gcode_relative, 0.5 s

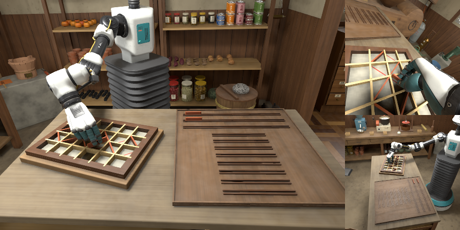R 588 -563 60, 5 19 -98, 99 -15 2, 0, tips 15 40 125, 21 56 125, 3 55 124, -9 38 59, -21 38 54. Base. Camera 1272 -789 531, -67 55 -50, 65 76 -3

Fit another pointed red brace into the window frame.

G91 G1 X-0.9 Y-1.5 Z-4.1 A-5.6 B1.3 C-0.5 S0.0
M100 (thumb) -0.8 -6.7 1.0
M100 (index) 0.5 -1.2 -0.3
